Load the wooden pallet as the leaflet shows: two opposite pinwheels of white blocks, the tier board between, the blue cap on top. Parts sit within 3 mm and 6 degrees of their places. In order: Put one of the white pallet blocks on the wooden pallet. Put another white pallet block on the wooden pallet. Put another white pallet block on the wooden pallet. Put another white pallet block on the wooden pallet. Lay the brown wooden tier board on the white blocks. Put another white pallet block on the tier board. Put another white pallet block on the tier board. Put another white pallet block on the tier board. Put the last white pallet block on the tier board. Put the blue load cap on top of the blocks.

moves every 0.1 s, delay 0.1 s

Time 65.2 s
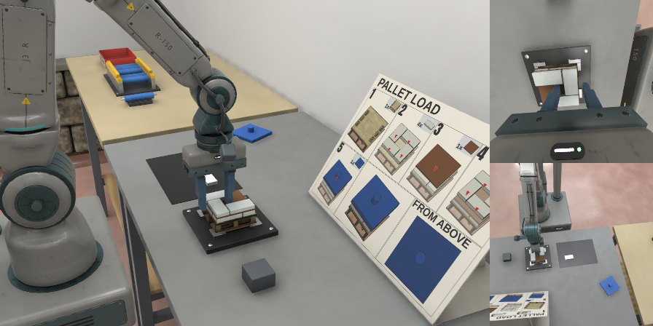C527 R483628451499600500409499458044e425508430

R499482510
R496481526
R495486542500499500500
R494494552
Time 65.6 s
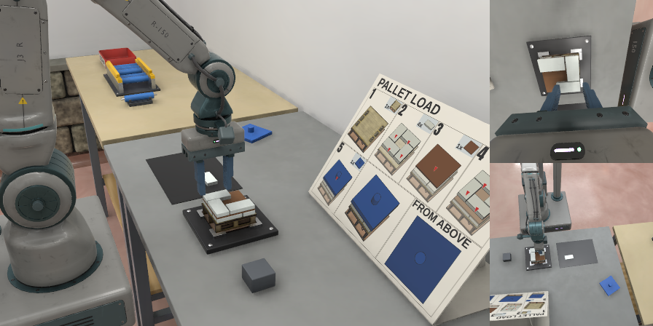C527 R482622458500600500409499458044e421508429

R493500555500499500500
R493506554501499500500
R493512552501499500500
R494520545
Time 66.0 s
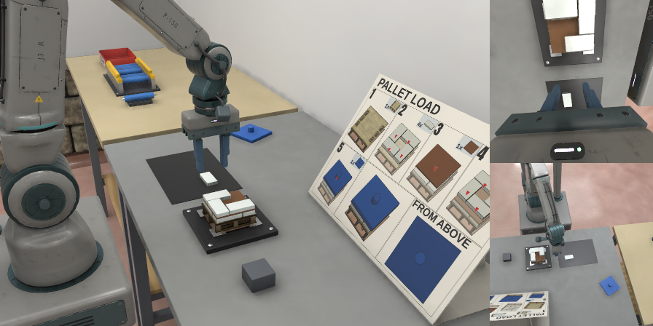C527 R479622481500600500410500457044e427509435

R495525537500499500500
R497524524
R498519512
R500510503501500500500
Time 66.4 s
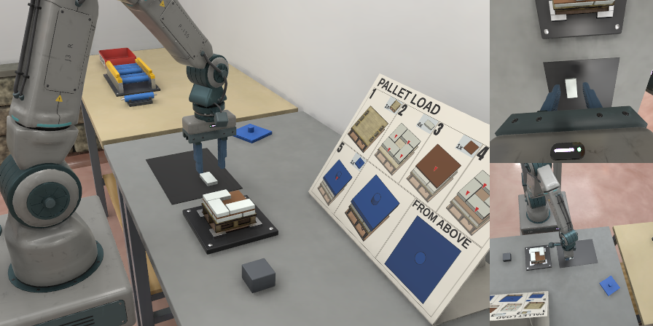C527 R478631494500600499410499456044e437513445

R500503500
hold
R500500500
R500501500
R500506500e506502500
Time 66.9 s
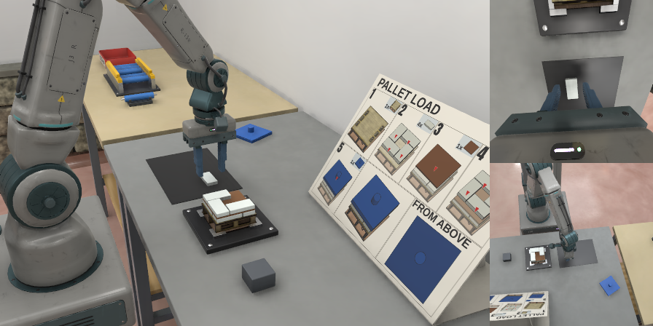C527 R477633495500600500410500456044e438514447

R499511500
R499513500
R499512501
R500509500
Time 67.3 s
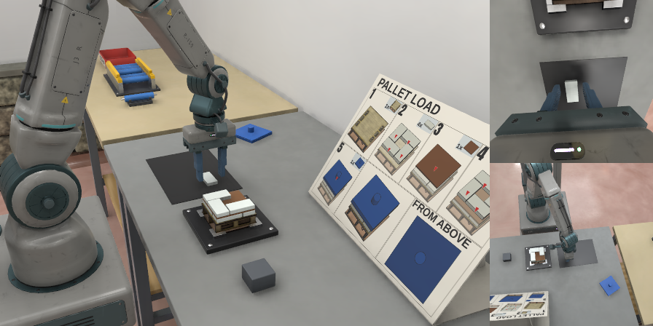C527 R477637495500600500410500456044e441515448

R501505500
R500502500
hold
hold
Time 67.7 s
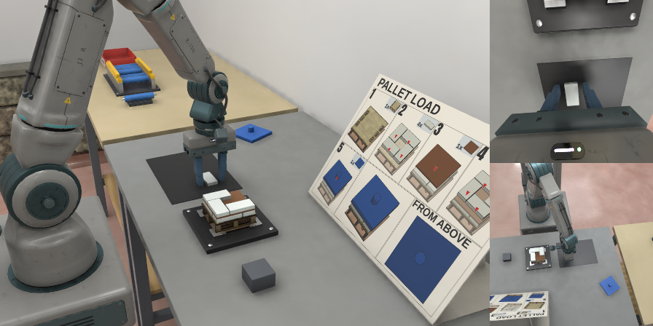C527 R477640495500600500410500455044e443516449

hold
R500500499500500500475
hold
hold
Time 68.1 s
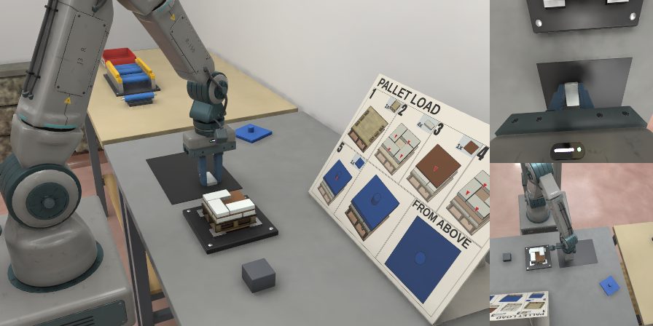C527 R477640495500600500410500455025e443516449

hold
hold
R500500500500500500490
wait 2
R501489499
R502478497
R506468487
R511464476
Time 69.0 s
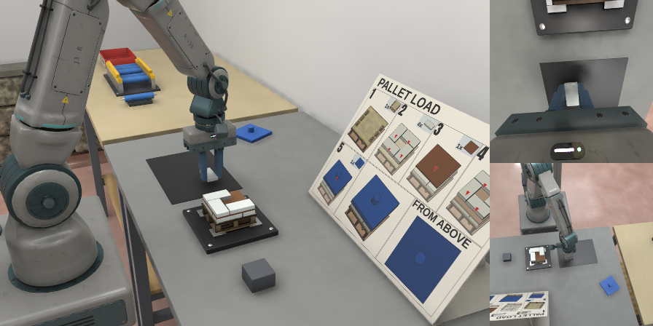C527 R478635494500600500410500455025e440514447

R516466466500501500500
R519473459
R521483455
R522490453500501500500
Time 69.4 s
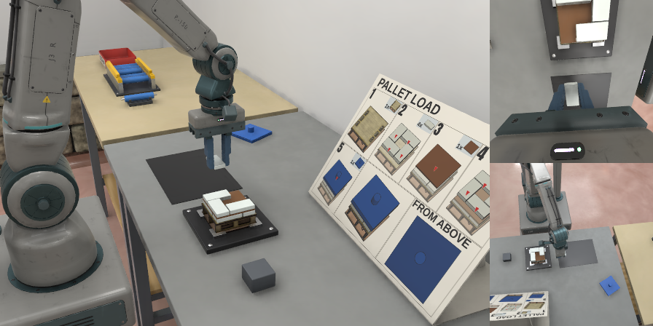C527 R484622481500600500410500456025e431510437

R522497453
R520503456499501500500
R516509467499501500500
R510512479
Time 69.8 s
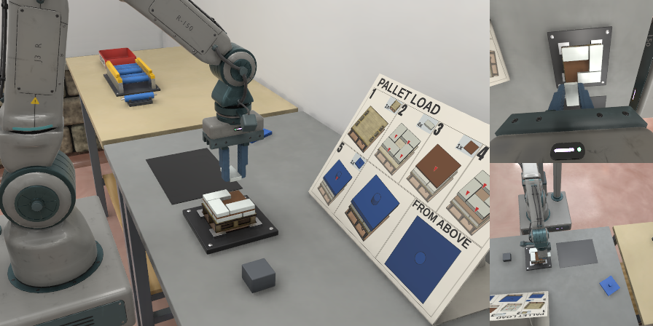C527 R492620464500600501410500457025e430509432

R505509490
R501504497
R500501500
hold
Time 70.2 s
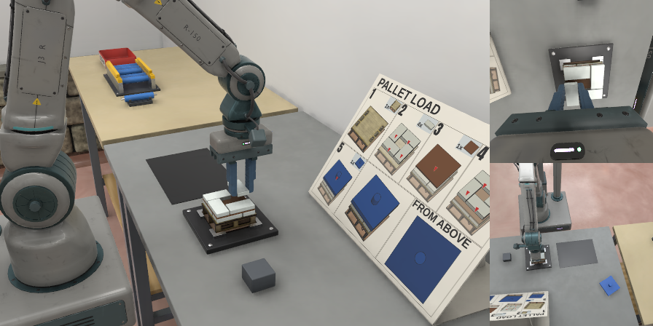C527 R496623456499600500409499458025e433510432

hold
R500502500
R499505500
R499507500
R500507500
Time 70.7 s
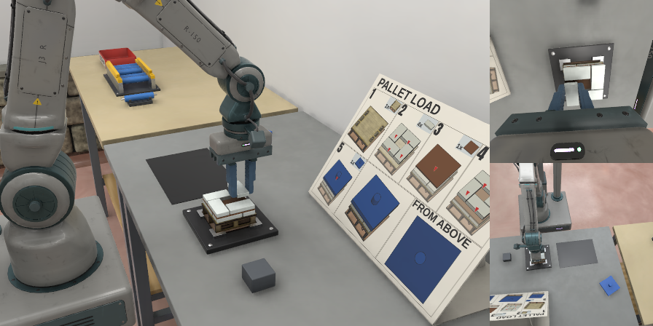C527 R495625456500600500409500458025e433510432

R500506500
R500505500
R500503500
hold
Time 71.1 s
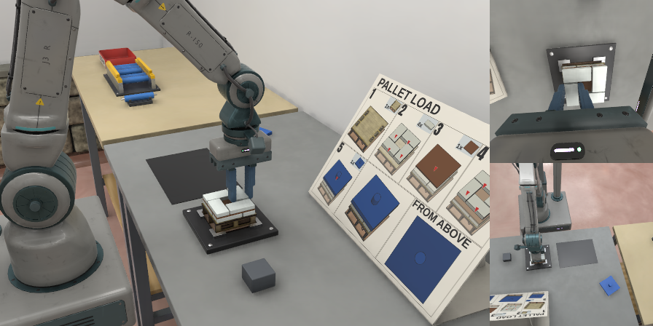C527 R495627456499600500409499458025e435511433

R500501500
hold
R500500500
hold
R500500500500500500519
hold
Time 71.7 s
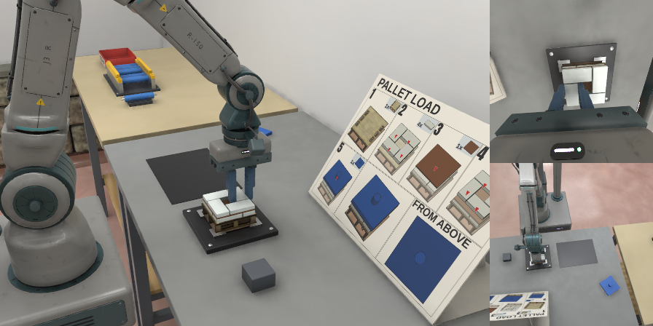C527 R495628456500600500409500458025e435511433

hold
hold
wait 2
R501492504
R501484512500499500500
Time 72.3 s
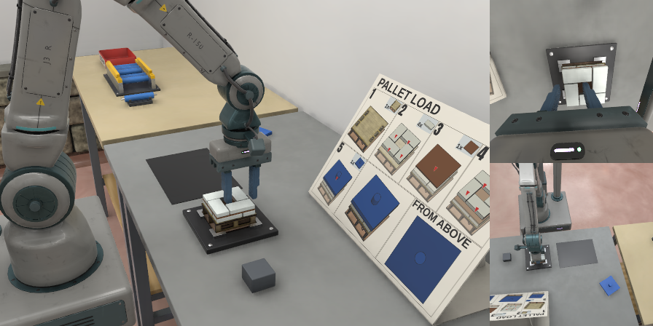C527 R495628456499600500409499458044e435511433

R501484529500497500500
R501489546500495500500
R502493555500494500500
R502495556500494500500
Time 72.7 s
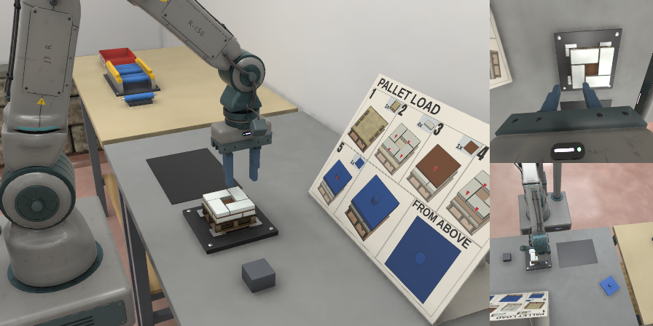C527 R496622468500600500411500454044e435511435

R502497556500494500500
R502498557500494500500
R502499557501494500500
R502500556501495500500
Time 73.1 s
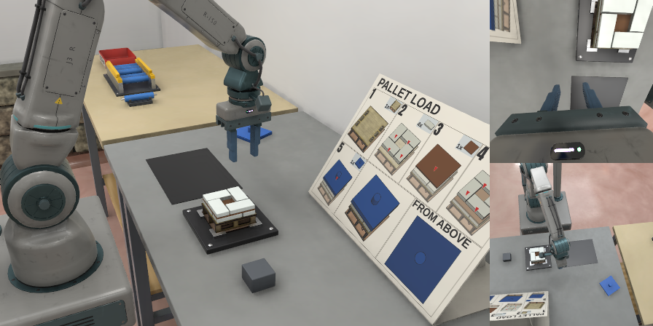C527 R497620492500600499416499446044e442514444

R502501555500495500500e521516526
R502502556500494500500
R503503556501494500500
R503504556501494500500
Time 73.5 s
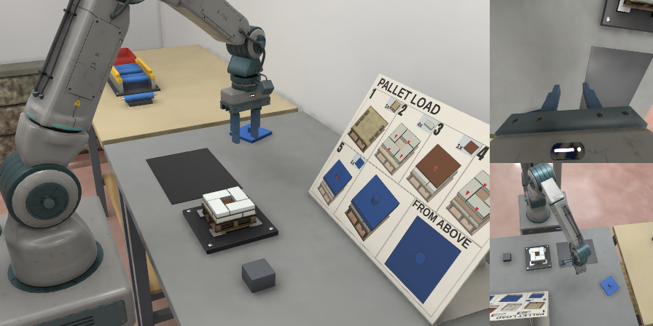C527 R497620516500600499420499440044e450521455

R502504556501494500500
R502505556500494500500
R502507555500494500500
R502510555501494500500
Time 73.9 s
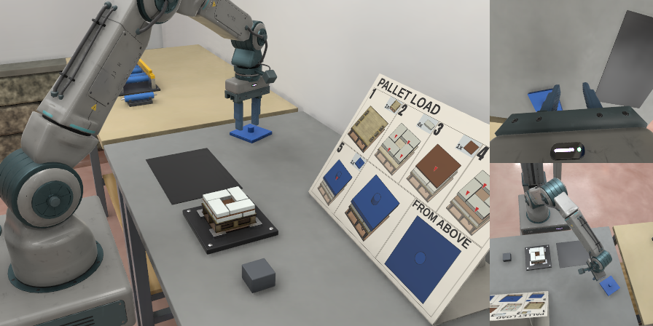C527 R498622540499600499426499433044e457532470

R502513551501495499500
R502515545500495499500
R502515532500496500500
R502514519501497500500
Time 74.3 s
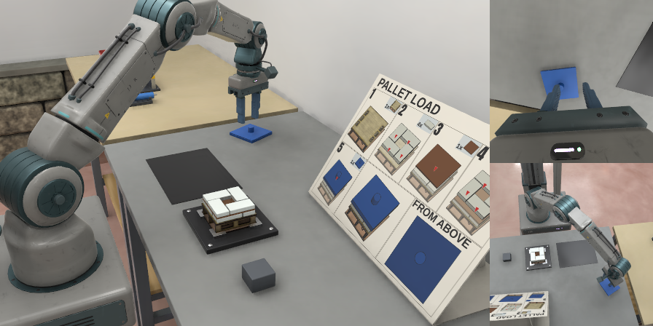C527 R499627562500600499431499427044e460548486

R501508508
hold
R500500500
hold
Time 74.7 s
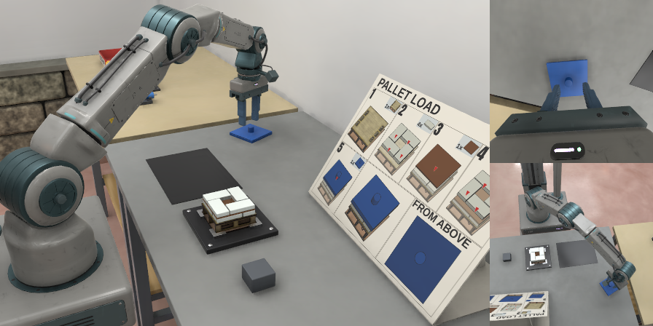C527 R499631567500600500434499425044e461554491

hold
R502502500
R504504500500501500500
R505507500
R504509500500501500500
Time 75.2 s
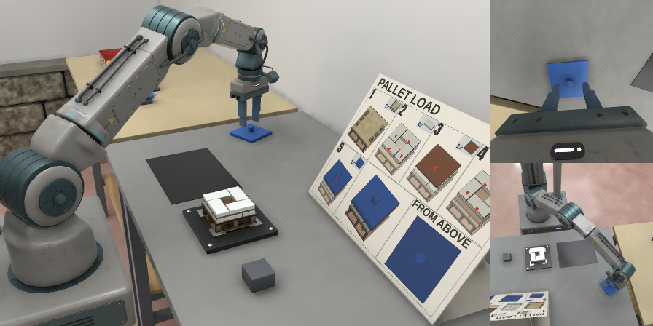C527 R500632567500600500433500426044e462554491

R503511500
R501511500
R500509500
R500505500
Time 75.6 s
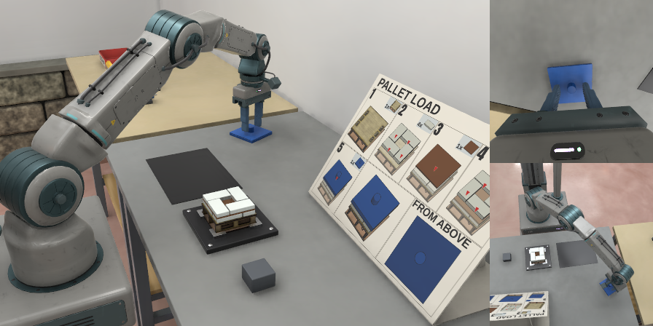C527 R501636567500600500432500426044e463556492

R500502500
hold
hold
hold
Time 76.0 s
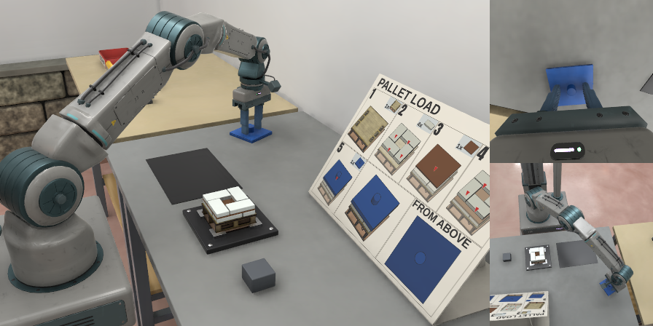C527 R501637567500600500432499426044e463557492

R500499500500500500467
hold
hold
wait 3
R500491497500499500490
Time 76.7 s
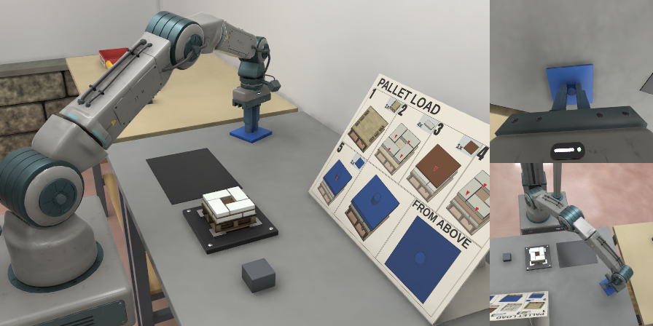C527 R501637567500600500432499426016e463557492

R499481492500496500500
R497474478500492500500e500472478
R496473465500488500500
R496475455500486500500
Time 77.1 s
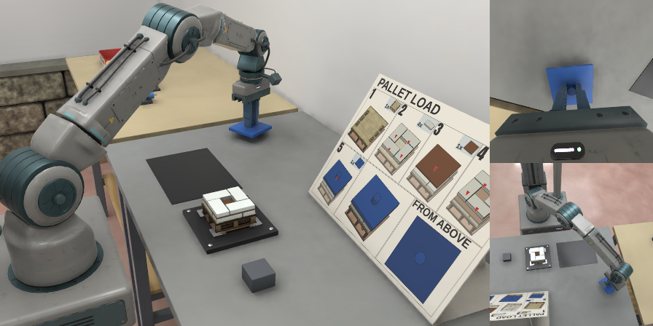C527 R501631563500600500437500422016e462551487

R495480452500485500500
R494485450500485501500
R494487449500485501500
R495489448499485500500
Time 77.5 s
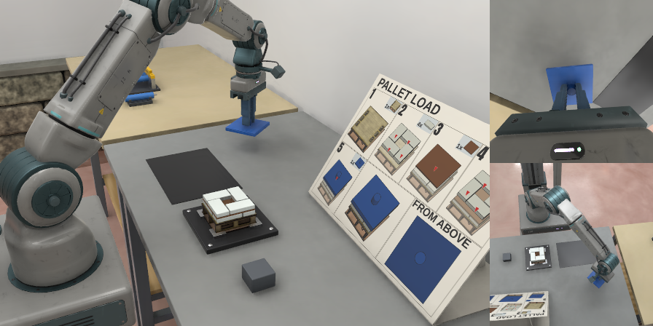C527 R499622543500600500455500411016e460534471

R494491448499485500500
R494493448500485500500
R495493448500485501500
R495494448499485501500
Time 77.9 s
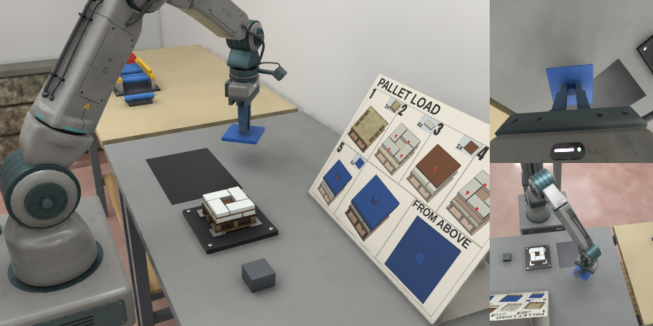C527 R496619521500600500476500403016e454522455

R495496448499486500500
R494497448500486500500
R494498447500485500500
R495499447500485500500
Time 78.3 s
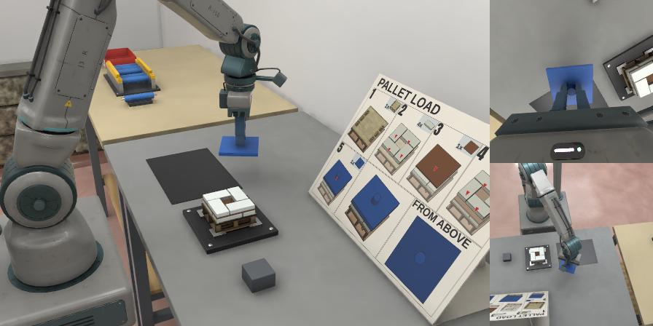C527 R494617499500600500498500400016e445515442

R495500448500485500500
R494500448499485500500
R494502448499485500500
R495504449499486500500
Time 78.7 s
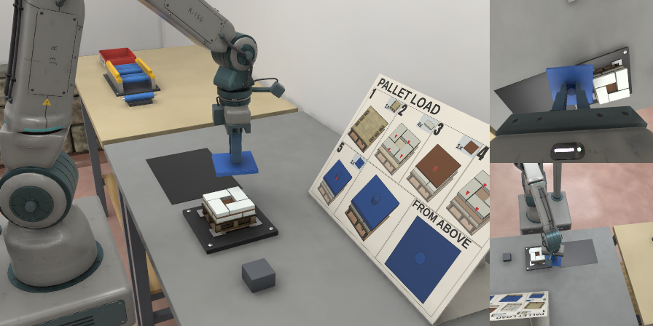C527 R492617476500600500520500402016e433510433

R496506452500487500500
R496507463500489500500
R497508475499492500500
R499506488499496500500
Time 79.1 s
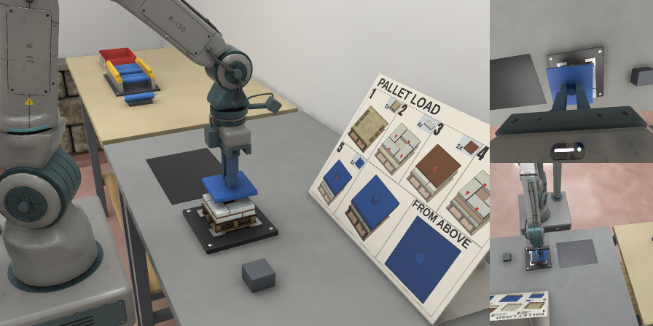C527 R490619457500600500538500408016e426508429

R500503496
hold
hold
R500502500
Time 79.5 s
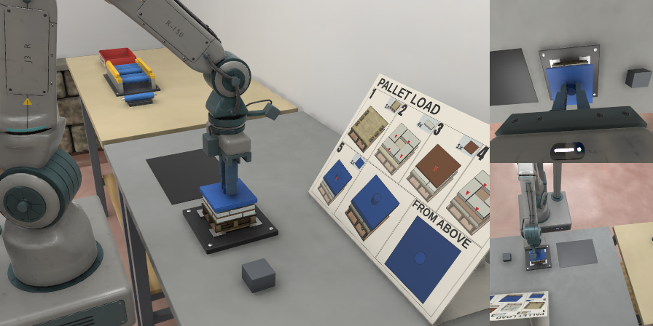C527 R490621454500600500541500409016e426508429

R501504499
R501506499
R500506500
R499505500
